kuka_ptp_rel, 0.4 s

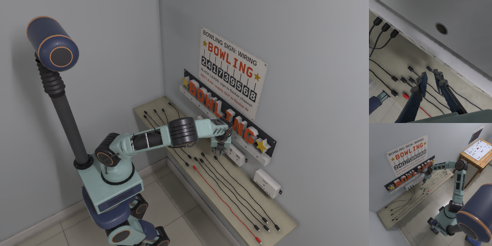R joints 56 54 54 103 -42 39 -38, 551 -84 81, 18 23 -96, 79 -61 0, 22. Torso joints 375. Base. Camera -145 -784 1205, 41 60 -68, 83 -56 1

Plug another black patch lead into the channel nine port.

PTP_REL {A1 2.80, A2 10.17, A3 6.07, A4 -6.86, A5 -1.42, A6 9.85, A7 -22.50}
